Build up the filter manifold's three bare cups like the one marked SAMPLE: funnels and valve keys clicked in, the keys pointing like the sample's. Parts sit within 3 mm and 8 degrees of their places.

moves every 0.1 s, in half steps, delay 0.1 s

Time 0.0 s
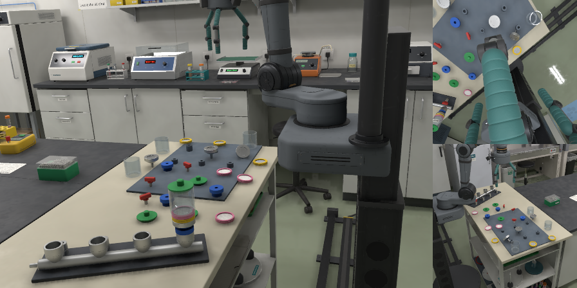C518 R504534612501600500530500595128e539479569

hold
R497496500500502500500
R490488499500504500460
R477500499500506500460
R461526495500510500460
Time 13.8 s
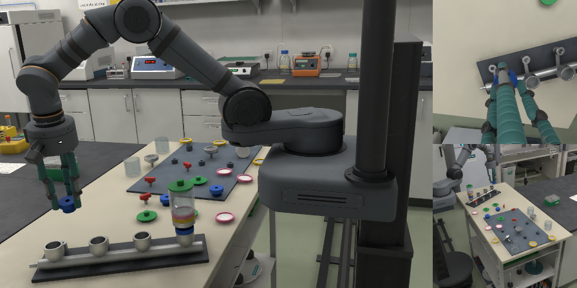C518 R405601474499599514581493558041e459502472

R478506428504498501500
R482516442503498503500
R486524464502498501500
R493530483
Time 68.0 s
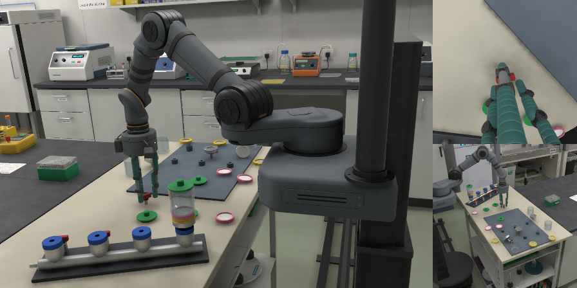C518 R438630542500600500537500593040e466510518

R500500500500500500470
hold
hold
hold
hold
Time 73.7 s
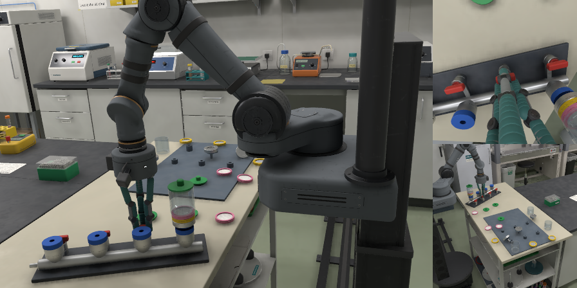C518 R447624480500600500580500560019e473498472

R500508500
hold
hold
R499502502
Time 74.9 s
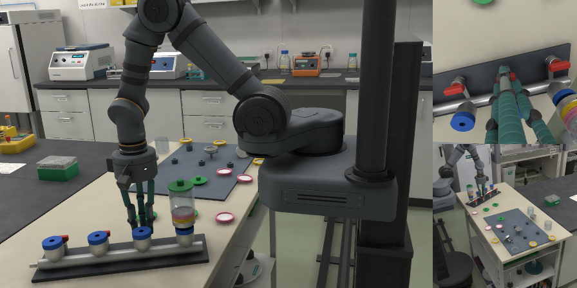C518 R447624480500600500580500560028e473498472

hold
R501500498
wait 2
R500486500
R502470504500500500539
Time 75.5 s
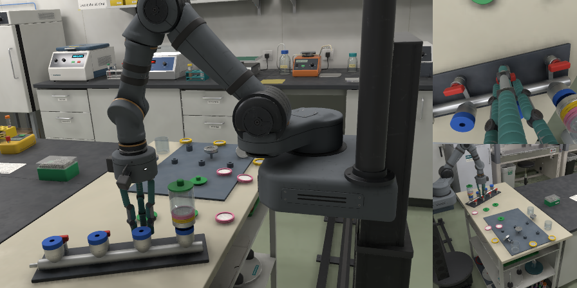C518 R447624480500600500580500560028e473498472

R506462521
R511462542
R518470574
R524480598
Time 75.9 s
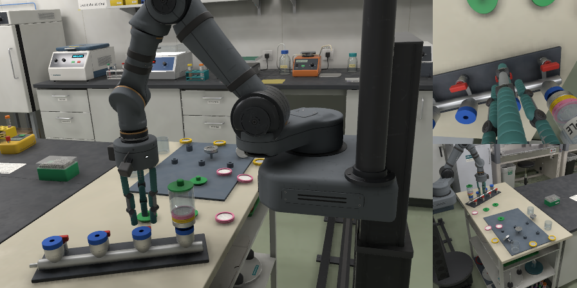C518 R448617485500600500580500560041e478493474

R527488609
R529492610
R527494612
R526496610
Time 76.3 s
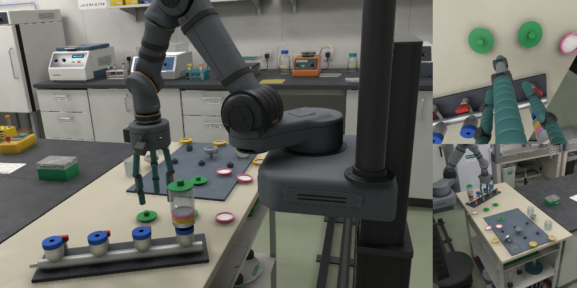C518 R454613507500600500580500560067e482491488

R529498610
R527498612
R527496609
R527496612
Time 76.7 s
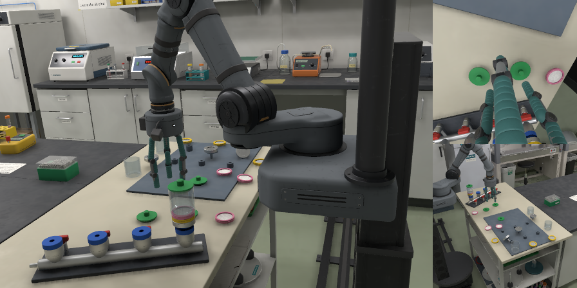C518 R460613530500600499580500560067e484491504

R529498610
R527498609
R526500610
R527500612
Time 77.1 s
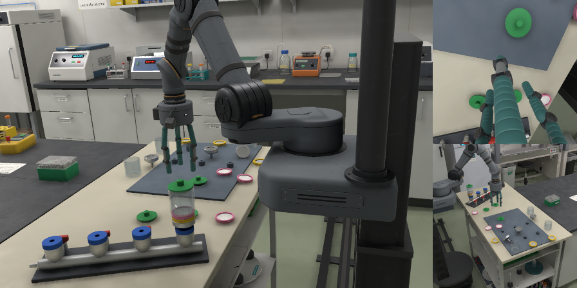C518 R467612554500600499580500560067e487494521

R529500610
R527500609
R526500607
R526500610
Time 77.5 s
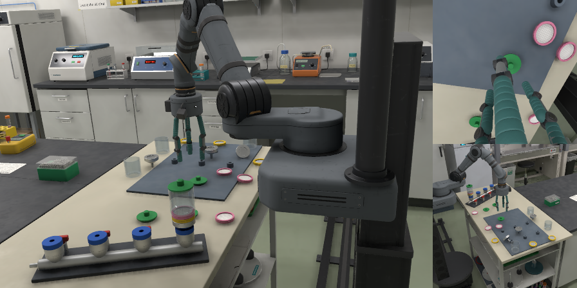C518 R473612578500600499580500560067e491499538

R527502609
R527504609
R527504609
R527506609
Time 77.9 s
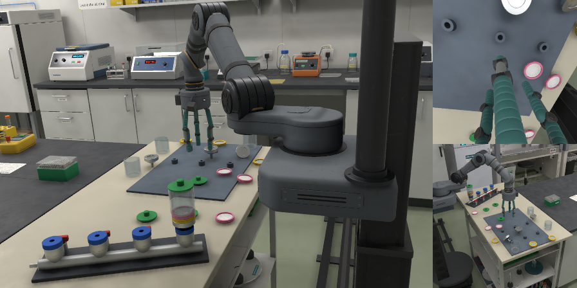C518 R479612601501600499580500560067e495507555

R525508605
R522512599
R518518580
R512524559
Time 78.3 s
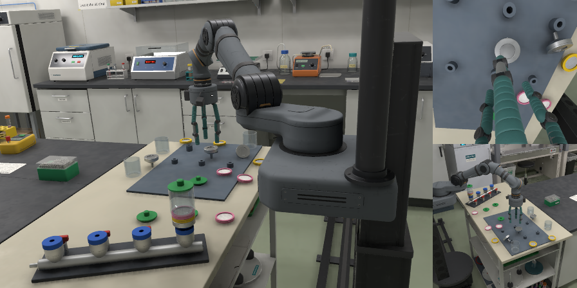C518 R485614624501600499580500560067e501520571

R505524534
R501520514
R499510502
R498502499
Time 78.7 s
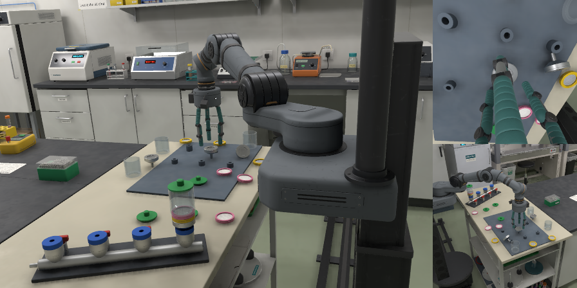C518 R487619632500600499580500560067e504529578

hold
hold
hold
hold
R502510501
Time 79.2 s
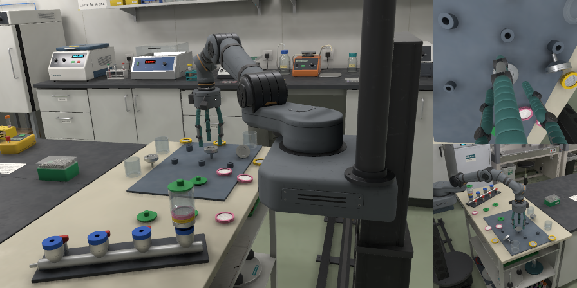C518 R487619632500600500580500560067e503529578

R503520500
R503526500
R501528498
R500522500
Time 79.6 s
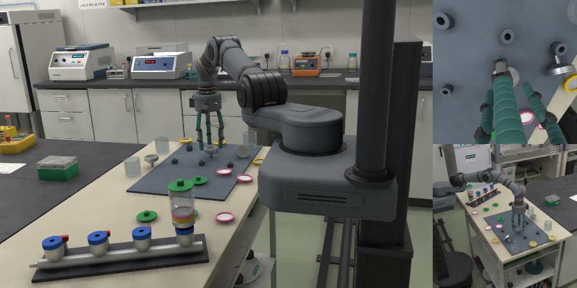C518 R487623632500600500580500560067e503530578

R500512500
R500506500
hold
hold
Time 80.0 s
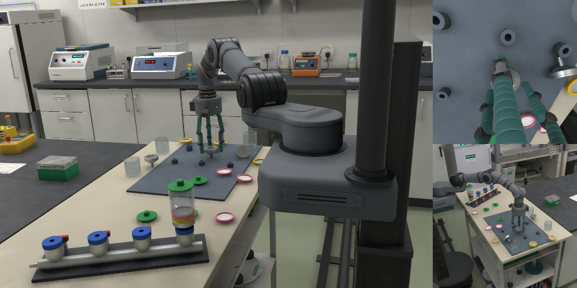C518 R487626632500600500580500560067e503532579

R499500502500500500477
hold
R500500500
hold
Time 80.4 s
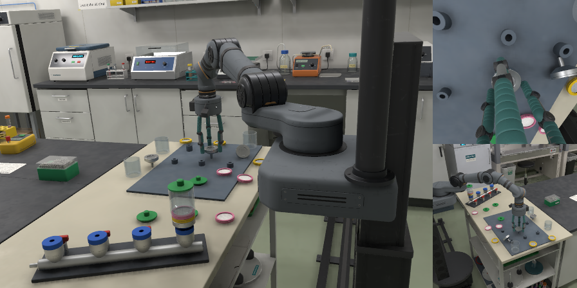C518 R487626632500600500580500560053e503532579

hold
hold
hold
hold
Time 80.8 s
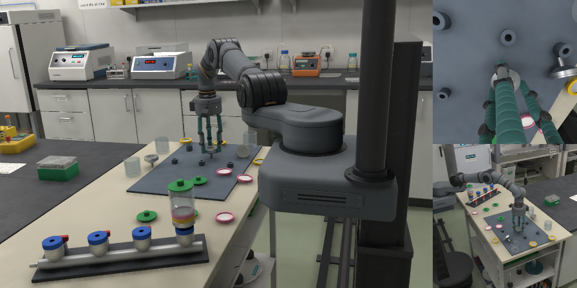C518 R487626632500600500580500560052e503532579

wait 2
R500490500
R498476499
R498460496
R498450493
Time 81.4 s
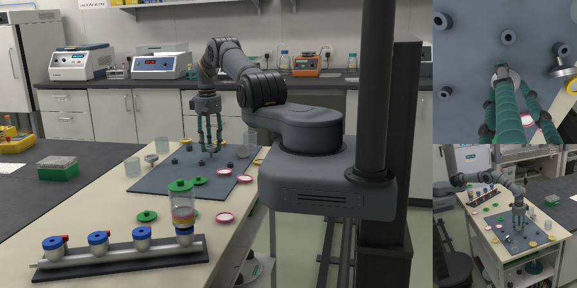C518 R487624632500600500580500560052e503531578

R495460488
R493478483
R495492488
hold
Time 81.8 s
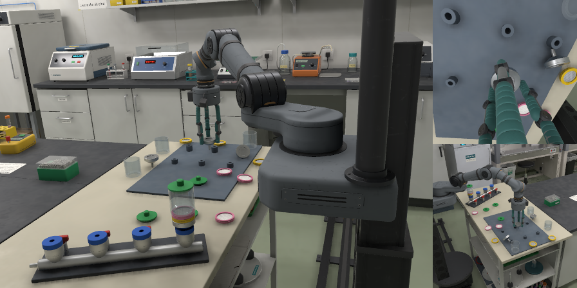C518 R486616629500600500580500560052e502524575

hold
hold
hold
hold
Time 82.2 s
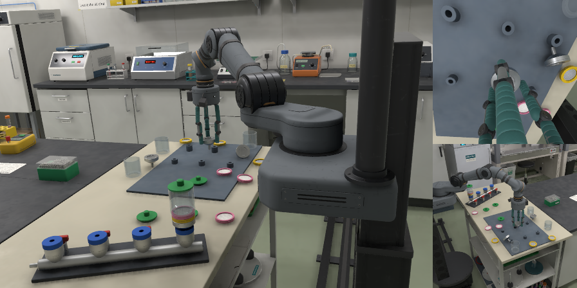C518 R486616629500600500580500560052e503524575

R495488493
R490478481
R477472453e479464457
R464474426
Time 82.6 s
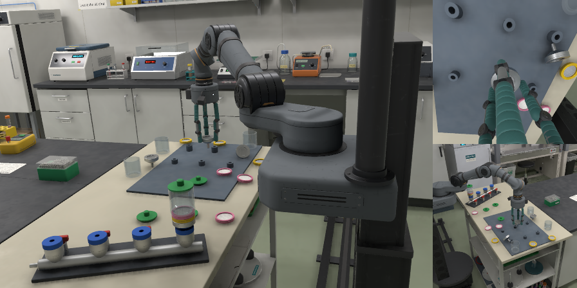C518 R484612625499600500580500560052e501520571

R453476408
R449480400
R452484400
R451486398
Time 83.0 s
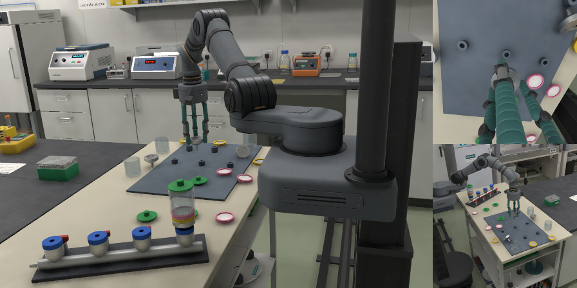C518 R474608607500600501580500560052e495511558

R451486398
R451486398
R451486398
R451488401
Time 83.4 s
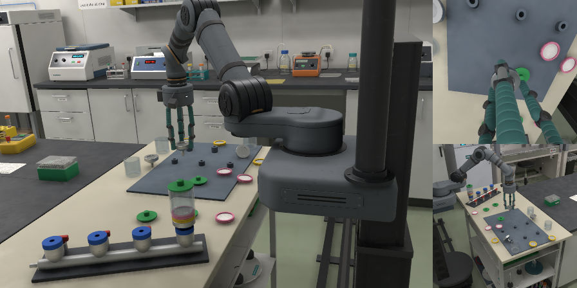C518 R463606585500600501580500560052e488502542

R449488400
R449488400
R449490400
R451490398
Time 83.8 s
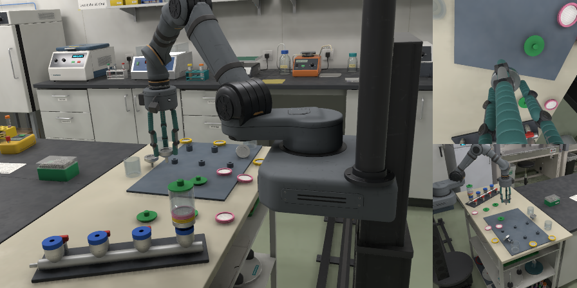C518 R452603564500600501580499560052e483497526

R451490398
R451488401
R451490401
R449490400
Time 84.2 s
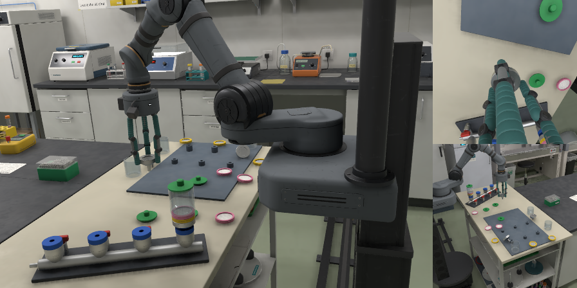C518 R441601542500600500580499560052e478494511

R451490401
R451490398
R451492398
R451492398
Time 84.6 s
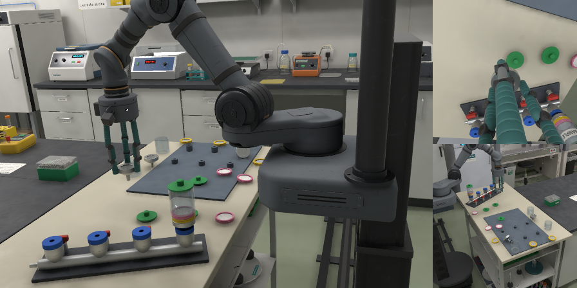C518 R430599521500600501580499560052e474494498

R451492401
R449492400
R449492400499498502500
R451494401
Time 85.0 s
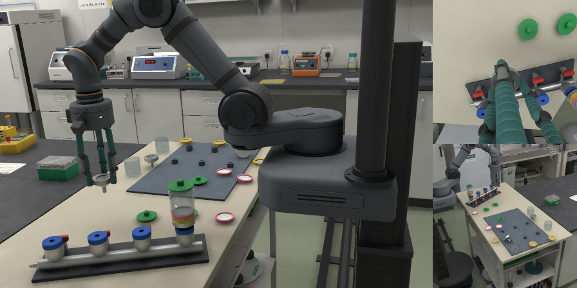C518 R419598499501600501580499560052e469495485

R451494398
R451496401e475528444
R453500405
R457502415499500502500
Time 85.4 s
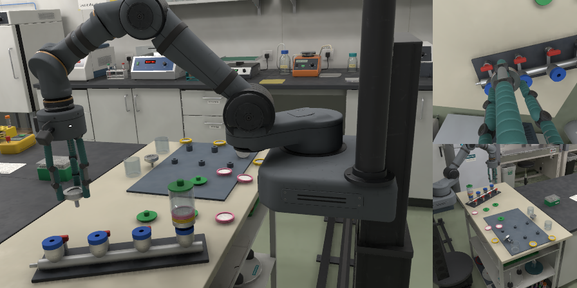C518 R408597478501600501580499561052e463500474

R462506425
R469512441
R480520459
R489526477
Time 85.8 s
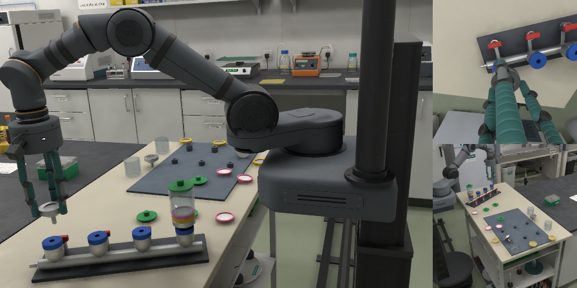C518 R400599463501600500580499561052e457507465

R495522490
R498514499
R500506503
hold
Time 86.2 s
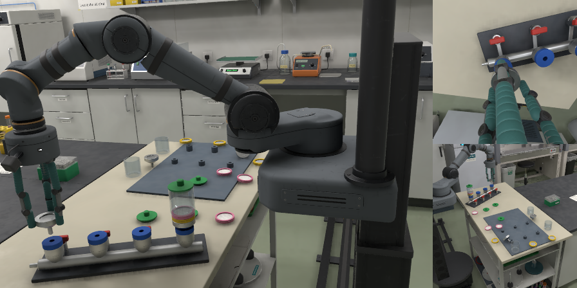C518 R399603461500600500580500561052e455510463

R500500500
hold
hold
R500504500
R500508500
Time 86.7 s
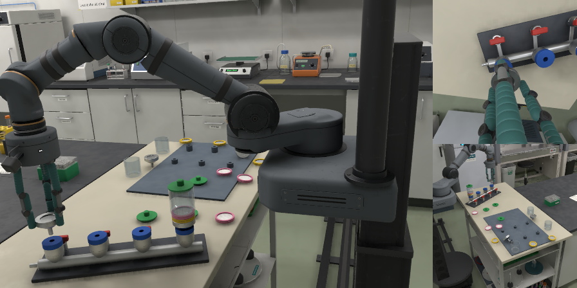C518 R399604461500600500580500561052e455511463

R500514500
R499516502
R500514500
R500510500
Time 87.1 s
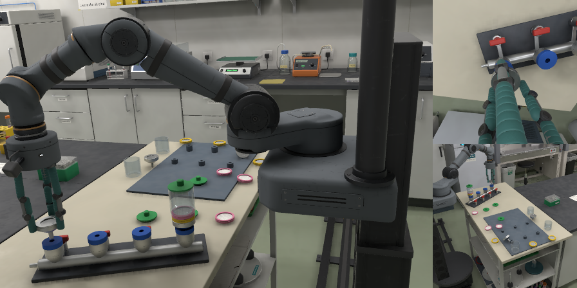C518 R399607461500600500580500561052e454512463

R500508500
R502506501
hold
hold
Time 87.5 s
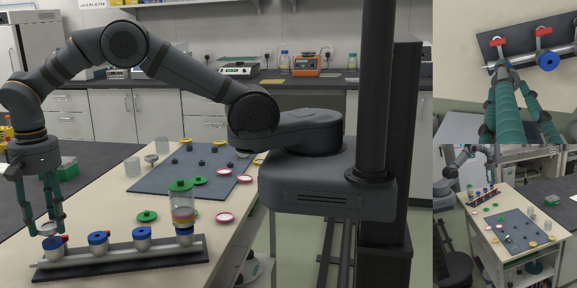C518 R399609461500600500580500561052e454512463

hold
hold
R500506500
R500512500
R500516500
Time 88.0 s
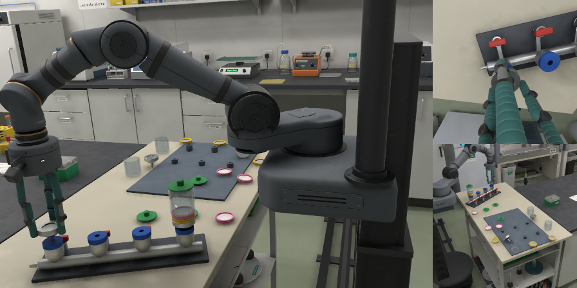C518 R399610461500600500580500561052e454513463

R500516500
R500514500
R500508500500500500515
R500502500500500500513
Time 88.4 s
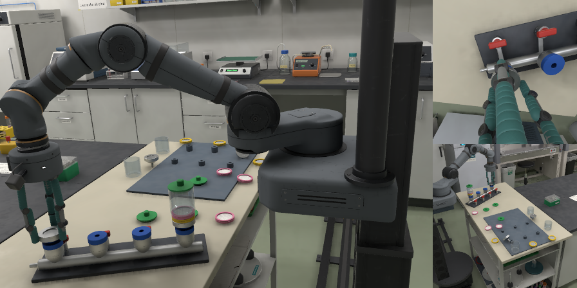C518 R399613461500600500580500561052e453514463

hold
hold
hold
hold
R500488500
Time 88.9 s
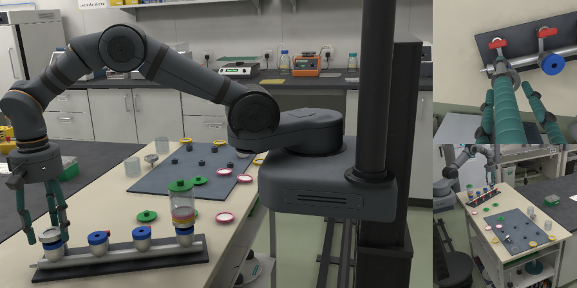C518 R399613461500600500580500561065e453514463

R502476501
R508468512
R517468526
R527474545
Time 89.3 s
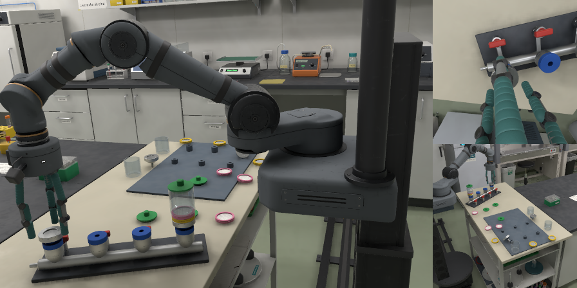C518 R400609462500600500579500561065e454512464

R533482556
R530490548
R520496528
R509498514
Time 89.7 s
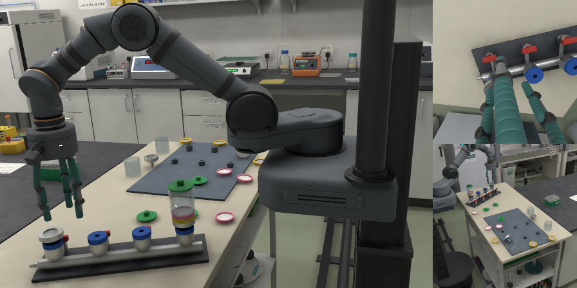C518 R407604473500600500580501561065e460504470

hold
hold
hold
hold
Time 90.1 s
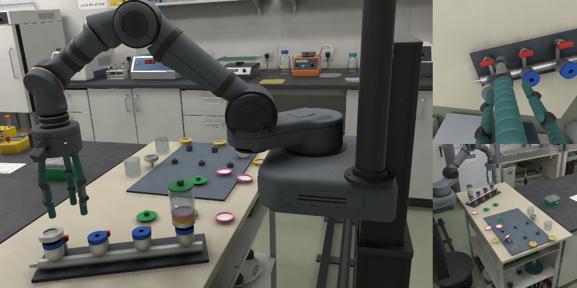C518 R407604474500600500579500561065e460504470

B501507500
B501521500
B500536500
B501548500
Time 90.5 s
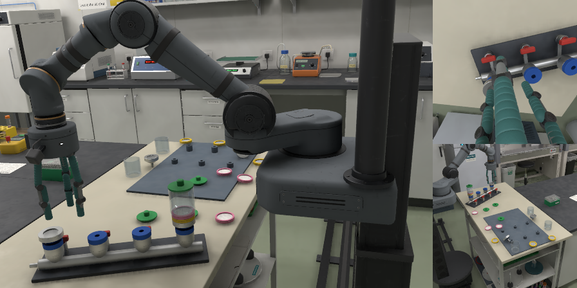C518 R406604470500600499580500561065e459504467

B501556500
B501559500
R502500501 B501559500
B501553500
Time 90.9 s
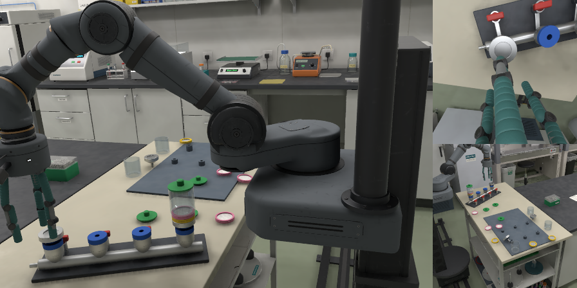C518 R398604446500600500579500561065e452504445

B501545500
B501532500
B500518500
hold
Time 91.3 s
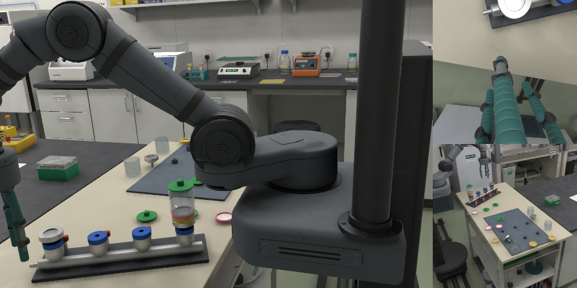C518 R392604428500600500579499561065e445504426

hold
hold
hold
hold
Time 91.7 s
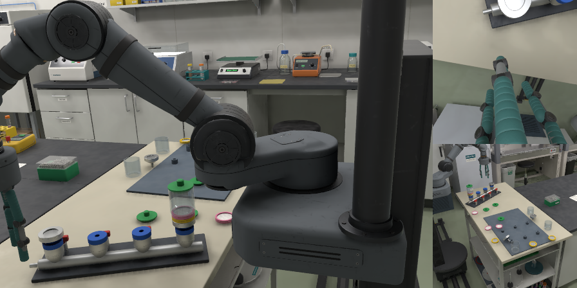C518 R392604429500600500580500561065e445504425

hold
hold
hold
R505490507500504500500
R513482519500508500504
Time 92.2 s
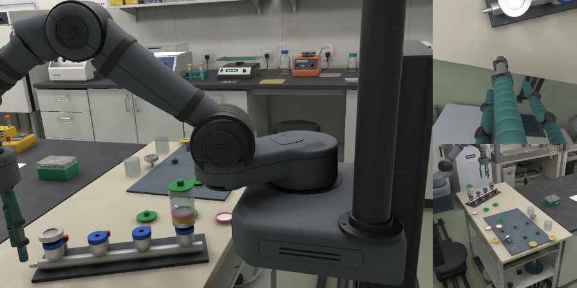C518 R392604428500600500579500561065e445504425

R527480545500514500500
R543484569500520500500
R553490586500524500497
R559496591500526500500
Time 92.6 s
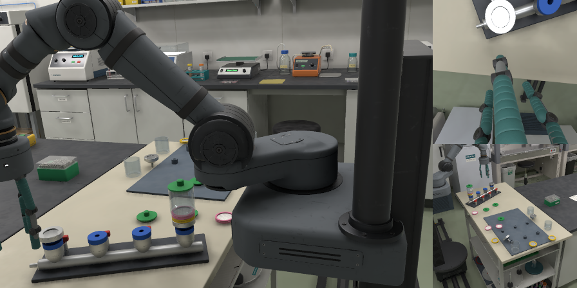C518 R398601437500600500585500552069e450499429

R559500591500528497500
R560502592500528497500
R559504591501528498500
R559504594501526498500
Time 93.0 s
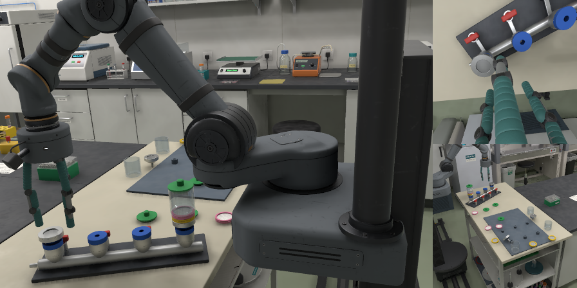C518 R411600457500600499594500534066e457494439

R560506592501526498500
R559506594501528498500
R559506594501528498500
R559506594501528498500
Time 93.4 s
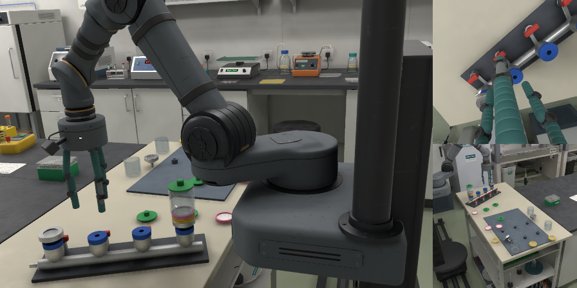C518 R424601476500600500599500514066e463492450

R559506591501526498500
R560508592500526500500
R559508591500526500500
R557508593501528498500
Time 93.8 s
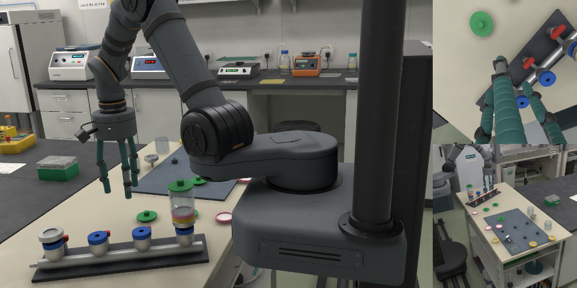C518 R437603496500600500600500494066e468492463

R559508594501528498500
R559506591501526498500
R560506592500526500500
R560508592500526500500
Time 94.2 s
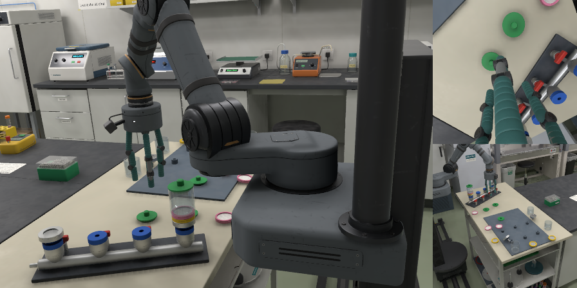C518 R452605518500600499596500472066e475495480

R559510594503528500500
R559508594503528500500
R559508594501526498500
R559508591500526500500
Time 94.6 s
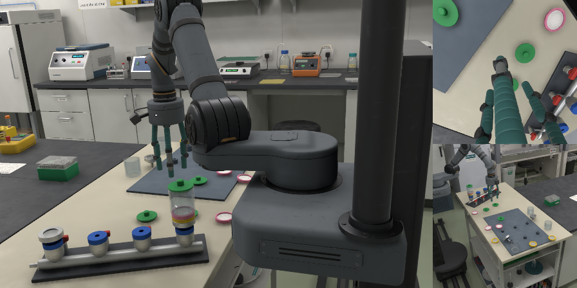C518 R465606539500600500588500452066e481499495

R559510591502528501500e532534560
R559510594503528500500
R557508593507526501500
R559508594511526502500
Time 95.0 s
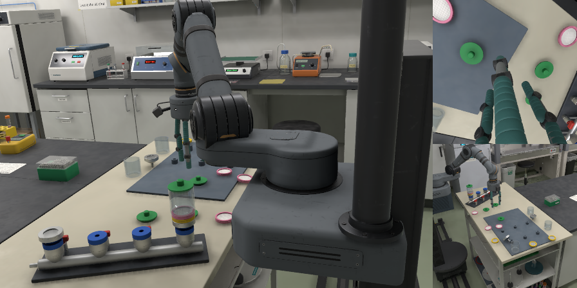C518 R476608556500600499578499437066e486505506

R560510595519526503500
R557510595524526505500
R557508595527528508500
R559508597527528508500
